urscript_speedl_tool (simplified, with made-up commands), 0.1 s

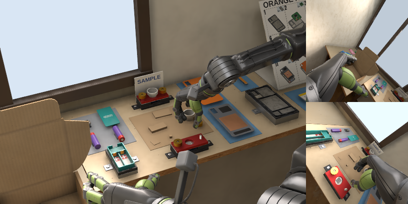R 67 834 1144, 0 100 0, -72 0 69, 33, tips 14 23 125, 23 70 125, 6 71 125, -10 40 66, -22 39 59. L -80 611 666, -12 38 92, 99 9 9, 96, tips 15 12 123, 21 -106 124, 4 -106 125, -13 -107 122, -28 -104 102. Base. Camera 900, -2 56 83, 100 4 0

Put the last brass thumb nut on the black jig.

right: speedl(in_tool([-0.055, 0.012, 0.005, 0.02, 0.06, -0.69]), a=5)
right: rq_move(168)
right: set_thumb([0.000, 0.000, 0.000])
right: set_index([0.000, 0.000, 0.000])
right: set_middle([0.000, 0.000, 0.000])
right: set_ring([0.000, 0.000, 0.000])
right: set_little([0.000, 0.000, 0.000])
left: speedl(in_tool([0.000, 0.000, 0.000, 0.00, 0.00, 0.00]), a=5)
left: rq_move(0)
left: set_thumb([0.000, 0.000, 0.000])
left: set_index([0.000, 0.000, 0.000])
left: set_middle([0.000, 0.000, 0.000])
left: set_ring([0.000, 0.000, 0.000])
left: set_little([0.000, 0.000, 0.000])
set_base([0.000, 0.000, 0.00])
